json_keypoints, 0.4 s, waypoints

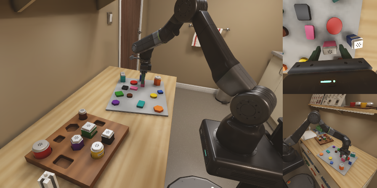R 528 -416 55, 0 0 -100, 10 -100 0, 63. Camera 384 537 497, 13 -86 -50, -98 -20 8
{"arm": {"points": [528.1, -416.4, 174.6, 524.2, -374.9, 54.7, 532.4, -457.6, 54.5]}}

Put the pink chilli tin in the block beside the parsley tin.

{"arm": {"points": [528.1, -416.6, 174.7, 525.7, -389.4, 54.7, 531.0, -443.2, 54.7]}}
